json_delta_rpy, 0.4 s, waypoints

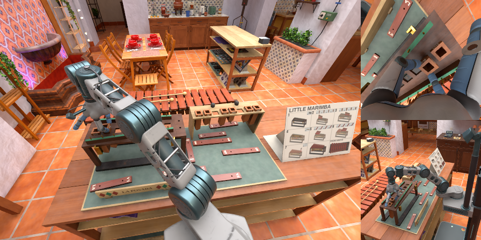R 541 418 236, 0 0 -100, 100 0 0, 33, tips 0 -12 157, 126 0 136, 0 40 157, -126 0 136. Base. Head -8 43. Camera 23 152 725, 73 -10 -68, -14 -99 0

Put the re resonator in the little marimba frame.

{"arm": {"position": {"x": -0.4, "y": -1.6, "z": -19.5}, "rotation": {"roll": 0.2, "pitch": -0.2, "yaw": 0.0}, "grip": 0.12, "thumb": {"thumb_x": 0.0, "thumb_y": 6.2, "thumb_z": -3.2}, "index": {"index_x": 0.1, "index_y": 0.0, "index_z": -0.1}, "middle": {"middle_x": 0.0, "middle_y": -11.3, "middle_z": -3.3}, "ring": {"ring_x": -0.1, "ring_y": 0.0, "ring_z": -0.1}}, "base": {"forward": 0.1, "left": 0.0, "turn_left": 0.0}}
